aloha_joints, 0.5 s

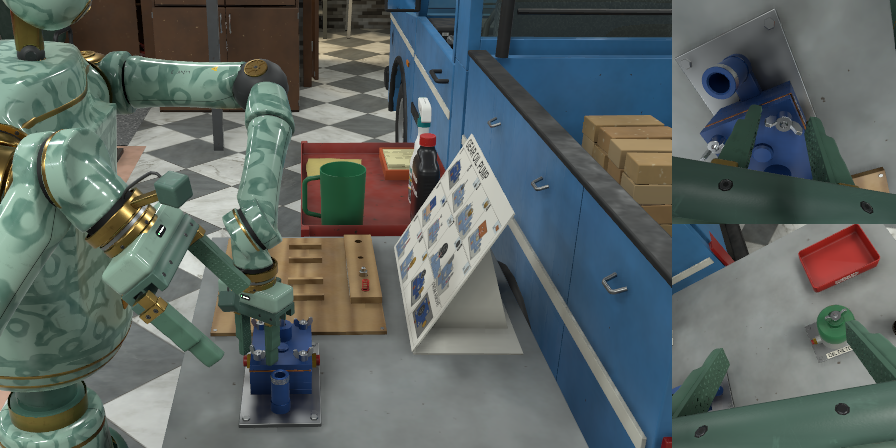R joints -5 61 53 141 121 -127 -98, 352 -431 345, 68 -2 -73, -15 -98 -12, 110. L joints 100 -6 -120 93 -106 70 -47, 360 -68 70, 1 0 -100, -81 58 -1, 42. Torso joints 379. Base. Camera 438 -1152 763, 3 91 -40, 100 -3 1
[1.748, -0.111, -2.092, 1.628, -1.858, 1.224, -0.825, 0.38, -0.085, 1.069, 0.929, 2.455, 2.104, -2.210, -1.712, 1.00, 0.379, 0.000, 0.000, 0.000]

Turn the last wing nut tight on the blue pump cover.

[1.655, -0.065, -1.995, 1.634, -2.016, 1.361, 0.279, 0.38, -0.085, 1.068, 0.928, 2.455, 2.102, -2.210, -1.713, 1.00, 0.379, 0.000, 0.000, 0.000]
